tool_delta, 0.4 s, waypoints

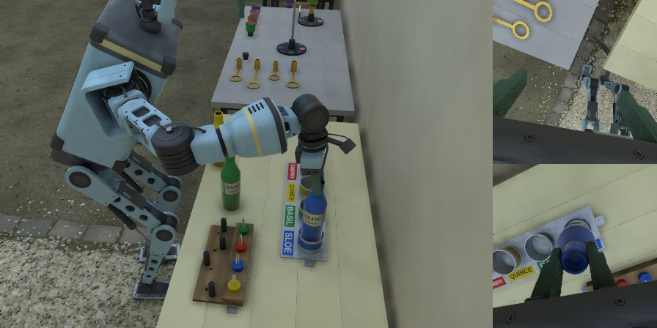R 185 716 808, 19 98 -7, -28 -1 -96, 28. L -18 566 1651, 0 100 0, 6 0 -100, 110. Base. Camera 945, 0 63 78, 100 -1 0

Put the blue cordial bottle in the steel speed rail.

R493500532500500500494 L500500500 B500500500
